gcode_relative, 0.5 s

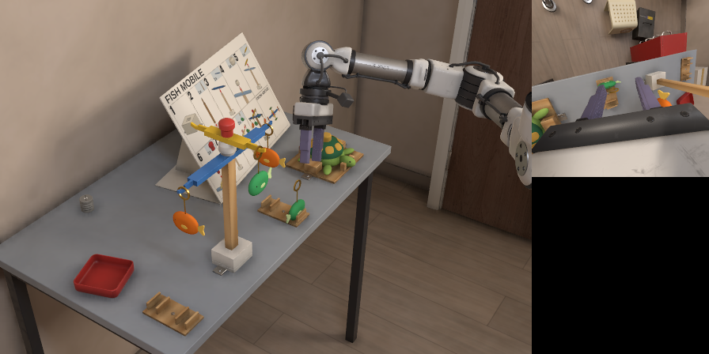R 725 -112 181, -12 43 -89, 13 90 42, 52. Base. Camera 284 1144 1040, 33 -75 -57, -92 -40 0

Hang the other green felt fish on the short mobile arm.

G91 G1 X31.1 Y-19.5 Z-34.1 A4.5 B3.0 C0.5 S51.7
